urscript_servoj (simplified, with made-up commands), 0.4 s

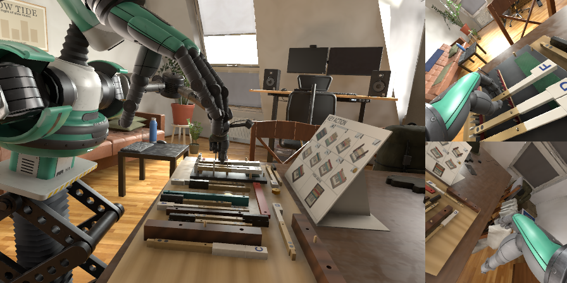R joints 121 98 -71 123 -88 88 -154, 418 -384 304, 1 0 -100, 100 -1 1, 96, tips 15 -12 123, 21 106 124, 4 106 125, -13 107 122, -28 104 102. L joints 115 57 -115 111 67 -106 145, 485 336 59, 1 5 -100, 4 -100 -5, 8, tips 14 -36 125, 23 -59 125, 6 -60 125, -10 -43 56, -22 -41 51. Torso joints 166. Base. Camera 486 -734 352, -4 98 -20, 100 5 5
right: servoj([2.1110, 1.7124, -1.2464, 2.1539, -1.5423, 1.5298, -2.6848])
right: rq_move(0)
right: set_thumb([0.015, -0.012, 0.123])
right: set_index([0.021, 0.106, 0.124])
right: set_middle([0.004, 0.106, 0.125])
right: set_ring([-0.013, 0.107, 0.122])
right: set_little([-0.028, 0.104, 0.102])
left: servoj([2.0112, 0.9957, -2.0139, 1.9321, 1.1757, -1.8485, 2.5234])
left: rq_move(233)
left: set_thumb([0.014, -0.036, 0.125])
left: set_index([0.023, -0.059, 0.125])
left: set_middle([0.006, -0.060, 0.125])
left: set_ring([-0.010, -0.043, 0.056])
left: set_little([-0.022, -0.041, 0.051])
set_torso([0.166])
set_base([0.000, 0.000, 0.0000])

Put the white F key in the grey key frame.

left: servoj([2.0026, 0.9929, -2.0155, 1.9304, 1.1714, -1.8425, 2.5292])
left: rq_move(224)
left: set_thumb([0.015, -0.035, 0.125])
left: set_index([0.024, -0.062, 0.125])
left: set_middle([0.006, -0.062, 0.125])
left: set_ring([-0.010, -0.044, 0.055])
